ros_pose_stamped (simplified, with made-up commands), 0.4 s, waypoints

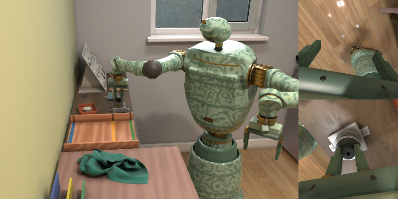R 351 -490 73, 0 1 -100, 47 -88 -1, 25. L 538 389 139, 0 0 -100, 0 -100 0, 110. Camera 1647 638 779, -76 -53 -38, -58 81 2
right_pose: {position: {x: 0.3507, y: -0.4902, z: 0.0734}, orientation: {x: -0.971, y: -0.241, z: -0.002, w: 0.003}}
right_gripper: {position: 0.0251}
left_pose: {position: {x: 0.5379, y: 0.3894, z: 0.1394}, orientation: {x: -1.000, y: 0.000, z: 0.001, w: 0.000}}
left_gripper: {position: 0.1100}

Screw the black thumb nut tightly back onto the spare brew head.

right_pose: {position: {x: 0.3505, y: -0.4906, z: 0.0739}, orientation: {x: -0.983, y: 0.184, z: 0.002, w: -0.003}}
right_gripper: {position: 0.0000}
left_pose: {position: {x: 0.5376, y: 0.3900, z: 0.1393}, orientation: {x: -1.000, y: -0.001, z: 0.001, w: 0.000}}
